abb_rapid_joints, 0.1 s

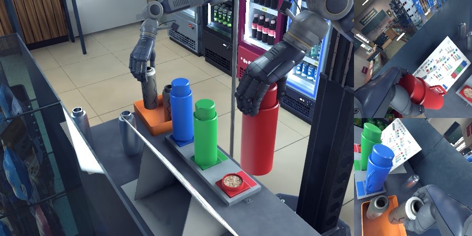R joints 73 65 -88 73 92 -58 -48, 519 -371 215, 0 0 -100, 77 64 0, 51, tips 15 13 125, 21 79 125, 4 79 125, -12 71 122, -28 74 109. L joints 58 67 -53 105 59 -94 17, 507 272 425, 0 0 -100, -98 18 0, 68, tips 16 -5 125, 21 -89 126, 4 -88 125, -12 -82 121, -28 -84 109. Torso joints 796. Base. Camera 955 801 844, -35 -75 -55, -89 45 -6
T_ROB_R: MoveAbsJ [73.4,65.3,-87.7,73.5,92.5,-58.0,-48.2], vmax, fine, tool0;
T_ROB_R: g_MoveTo 50.8;
T_ROB_R: Set_thumb [15.1,13.0,124.5];
T_ROB_R: Set_index [20.7,78.7,125.4];
T_ROB_R: Set_middle [3.8,78.9,125.4];
T_ROB_R: Set_ring [-12.1,71.4,121.6];
T_ROB_R: Set_little [-27.6,73.5,109.0];
T_ROB_L: MoveAbsJ [57.9,67.0,-53.3,104.6,59.0,-93.7,17.2], vmax, fine, tool0;
T_ROB_L: g_MoveTo 68.4;
T_ROB_L: Set_thumb [15.7,-5.3,124.7];
T_ROB_L: Set_index [21.0,-89.2,125.6];
T_ROB_L: Set_middle [3.7,-88.2,125.3];
T_ROB_L: Set_ring [-12.4,-82.1,121.4];
T_ROB_L: Set_little [-27.6,-84.4,108.7];
Set_torso [796.3];
Set_base [0.0,0.0,0.0];

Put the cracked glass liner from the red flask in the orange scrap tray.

T_ROB_R: MoveAbsJ [73.5,64.9,-87.8,73.5,92.1,-57.5,-48.2], vmax, fine, tool0;
T_ROB_R: g_MoveTo 35.8;
T_ROB_R: Set_thumb [16.1,34.0,121.1];
T_ROB_R: Set_index [20.9,65.8,123.3];
T_ROB_R: Set_middle [4.1,70.8,123.5];
T_ROB_R: Set_ring [-12.1,71.6,121.6];
T_ROB_R: Set_little [-27.5,73.8,109.0];
T_ROB_L: MoveAbsJ [57.9,67.1,-53.3,104.7,59.1,-93.8,17.2], vmax, fine, tool0;
T_ROB_L: g_MoveTo 53.8;
T_ROB_L: Set_thumb [16.2,-30.3,122.7];
T_ROB_L: Set_index [20.1,-73.4,125.3];
T_ROB_L: Set_middle [3.7,-78.7,124.4];
T_ROB_L: Set_ring [-12.4,-82.7,121.3];
